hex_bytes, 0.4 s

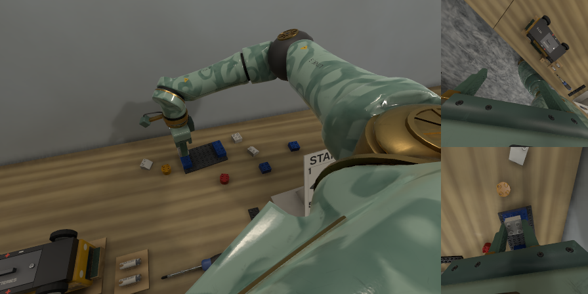R -123 519 428, 0 100 -1, -38 1 92, 31. L -488 172 -119, 0 100 0, 71 0 71, 110. Base. Head -45 50. Camera 599, 0 77 64, 100 0 0

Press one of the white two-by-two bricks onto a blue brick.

7FE8028F1800800800FFF800800800800800800000800800800800800
